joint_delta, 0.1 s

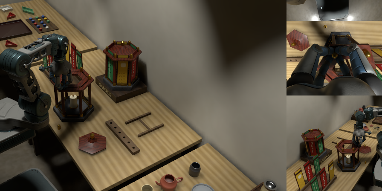R joints 54 -75 -24 128 -6 75 -10, 354 -44 246, 1 3 -100, 80 60 2, 10, tips 0 -14 156, 15 0 156, 0 15 157, -14 0 156. Torso joints 575. Base. Camera -358 -1305 1269, 58 55 -60, 72 -69 8

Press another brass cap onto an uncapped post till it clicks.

R498505502489491514505490t500527482i462500471m500460468r539500469 B500500500
